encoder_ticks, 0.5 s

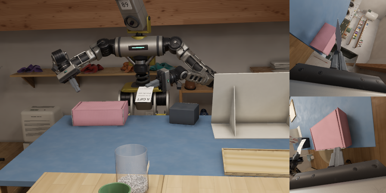R joints 47 53 -27 94 -93 85 -151, 516 -269 143, 31 52 -80, 3 -84 -54, 0. L joints 27 44 -31 113 -102 33 -101, 511 94 153, 59 -78 -21, 29 -4 96, 0. Torso joints 372. Base. Camera 2241 282 537, -96 -12 -24, -11 99 -4
2587,2652,1738,3113,988,3016,329,0,2358,2554,1693,3331,887,2418,894,0,372,0,0,2048

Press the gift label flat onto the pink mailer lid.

2715,2544,1680,2906,933,3033,247,0,2417,2256,1618,3267,445,2529,1166,0,372,0,0,2048
